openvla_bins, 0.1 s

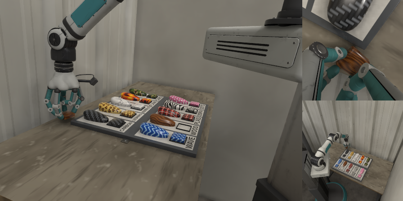R -309 41 722, -9 95 30, -68 16 -72, 46, tips 0 -29 146, -20 6 93, 18 25 149, -20 27 147, -31 -10 147. Base. Camera 330, 9 -95 -31

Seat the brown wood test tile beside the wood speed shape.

138 120 125 128 126 127 50 128 128 128 128 128 128 128 128 128 128 128 128 128 128 128 128 128 128
